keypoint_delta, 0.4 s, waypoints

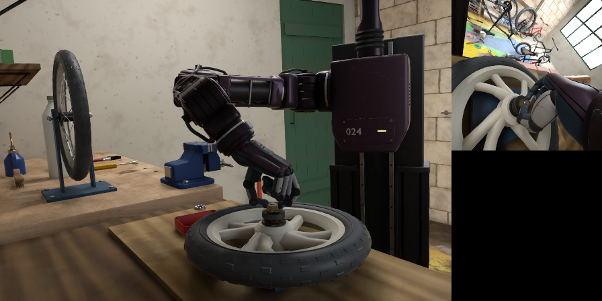R 66 172 569, 0 100 0, 97 0 -23, 6, tips 15 26 90, 15 51 92, 5 38 53, -8 35 47, -18 35 43. Base. Camera 278, -1 12 99, 100 6 0

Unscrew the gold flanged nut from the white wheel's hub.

R501500500506501495495501505t500508498i502492496m500499501r500500500l500500500 B500500500
